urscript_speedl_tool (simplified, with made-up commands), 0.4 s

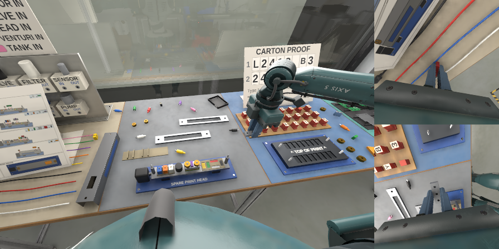R 231 379 345, 0 100 0, 15 0 -99, 17. L -750 484 117, 1 100 -1, 67 -1 -74, 7. Base. Head -8 45. Camera 1305, 0 71 71, 100 0 0

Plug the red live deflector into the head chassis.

right: speedl(in_tool([-0.219, 0.039, -0.004, 0.00, 0.00, 0.00]), a=5)
right: rq_move(255)
left: speedl(in_tool([0.032, 0.020, -0.168, 0.01, 0.00, 0.15]), a=5)
left: rq_move(255)
set_base([0.000, 0.000, 0.000])
set_head([0.00, 0.00])
